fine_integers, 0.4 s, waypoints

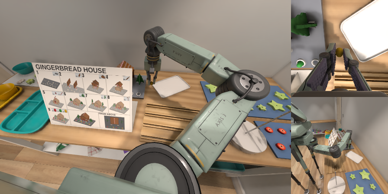R 700 82 931, 1 -1 -100, 11 -99 1, 16. Base. Head 13 50. Camera 231 17 1341, 63 14 -77, 22 -98 0
69971,8191,93136,31311,1703,110,1603,0,0,0,2197,8725

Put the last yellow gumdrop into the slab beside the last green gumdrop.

64097,14091,92735,31335,1705,32,1418,0,4,-2,2194,8723
